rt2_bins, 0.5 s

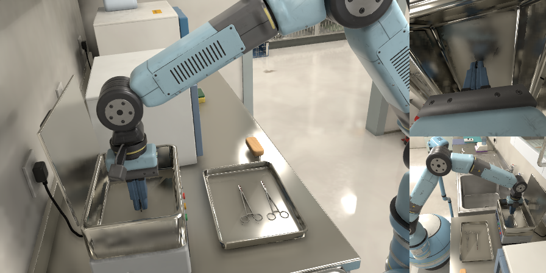R 181 708 145, 0 0 -100, 8 100 0, 4. Camera -457 665 623, 87 -14 -48, -20 -98 -7

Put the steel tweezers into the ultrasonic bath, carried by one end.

0 128 130 116 128 128 128 254
